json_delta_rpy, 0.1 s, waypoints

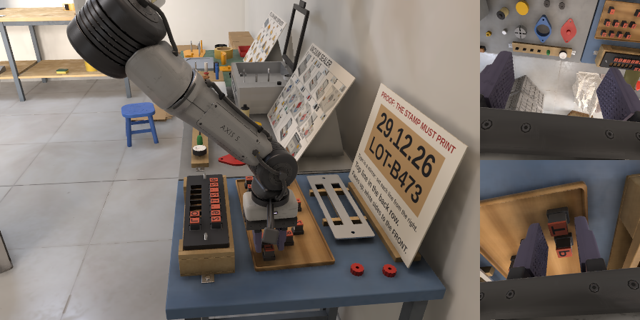R 348 -545 42, 0 0 -100, -100 -9 0, 33. L 444 -63 483, 0 0 -100, 0 -100 0, 94. Base. Camera 274 -1141 546, 3 88 -48, 100 -3 0

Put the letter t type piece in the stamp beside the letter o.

{"right": {"position": {"x": -0.1, "y": -0.1, "z": -7.7}, "rotation": {"roll": 0.0, "pitch": 0.0, "yaw": -0.2}}, "left": {"position": {"x": 0.1, "y": 0.4, "z": -0.1}}, "base": {"forward": 0.0, "left": 0.1, "turn_left": 0.0}}
